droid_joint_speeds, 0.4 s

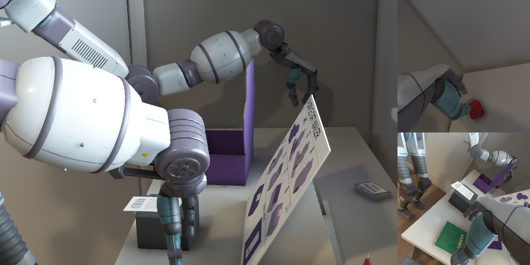R joints 86 72 -97 100 119 -55 -82, 544 -367 76, 0 -1 -100, -4 100 -1, 105, tips 22 -4 153, 30 120 155, 6 121 154. L joints 53 21 10 70 2 -76 13, 846 565 128, 0 0 -100, -86 -52 0, 26, tips 21 -34 153, 30 -81 155, 6 -81 154. Torso joints 534. Base. Camera 671 -1273 543, -9 96 -27, 100 8 -4

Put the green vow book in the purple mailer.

[-0.15, -0.09, -0.02, -0.14, 0.03, 0.11, -0.12, 0.18, 0.000, 0.005, 0.000, 0.000, -0.003, -0.001, 0.000, -0.005, 0.000, 0.00, 0.00, 0.00, 0.00, 0.00, 0.00, 0.00, 0.78, 0.000, 0.000, 0.000, 0.000, 0.000, 0.000, 0.000, 0.000, 0.000, 0.000, 0.000, 0.000, 0.000]
